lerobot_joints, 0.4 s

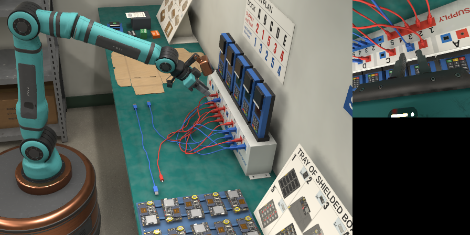R joints 14 0 110 14 23 -18, 785 -161 147, 74 -9 -66, 12 99 0, 27. Base. Camera 306 -1656 1098, 19 80 -57, 98 -21 3
{"j1.pos": 14.2, "j2.pos": -0.4, "j3.pos": 109.6, "j4.pos": 14.3, "j5.pos": 23.1, "j6.pos": -17.8, "grip.pos": 24, "forward.pos": 0.0, "left.pos": 0.0, "turn_left.pos": 0.0}

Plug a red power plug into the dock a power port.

{"j1.pos": 17.9, "j2.pos": -4.0, "j3.pos": 112.5, "j4.pos": -15.7, "j5.pos": 24.4, "j6.pos": 20.0, "grip.pos": 24, "forward.pos": 0.1, "left.pos": 0.0, "turn_left.pos": 0.0}
